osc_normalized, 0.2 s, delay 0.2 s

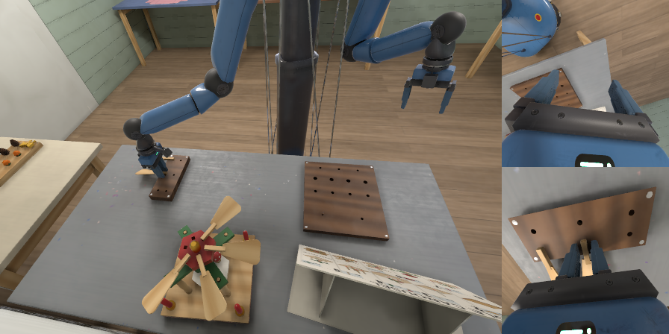R 174 -645 21, 2 3 -100, 94 -34 1, 24. L 310 287 233, 19 6 -98, 73 66 18, 94. Base. Camera 845 -347 721, -65 6 -76, 19 98 -8

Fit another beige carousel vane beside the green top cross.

[0.000, 0.000, 0.000, 0.000, 0.000, 0.000, 1.00, 0.000, 0.000, 0.000, 0.000, 0.000, 0.000, -1.00, 0.000, 0.000, 0.000]
